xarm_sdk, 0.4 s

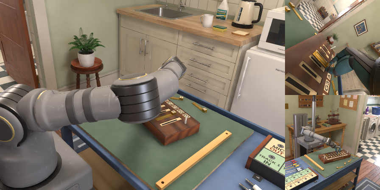R 575 64 83, 25 15 -96, 28 94 22, 4, tips 13 28 104, 13 50 105, 6 38 54. Base. Camera -59 -483 540, 63 60 -49, 71 -70 5
arm.set_servo_cartesian([575.4, 63.8, 83.4, 167.3, 11.1, 160.8])
arm.set_gripper_position(40)
arm.move_thumb(13.2, 27.6, 104.3)
arm.move_index(13.5, 50.0, 105.1)
arm.move_middle(5.6, 37.9, 54.2)
base.move(0.0, 0.0, 0.0)

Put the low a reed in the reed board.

arm.set_servo_cartesian([577.9, 61.5, 75.0, 168.1, 8.5, 163.2])
arm.set_gripper_position(0)
arm.move_thumb(14.2, 33.7, 102.9)
arm.move_index(14.3, 44.3, 103.3)
arm.move_middle(5.6, 37.3, 54.8)
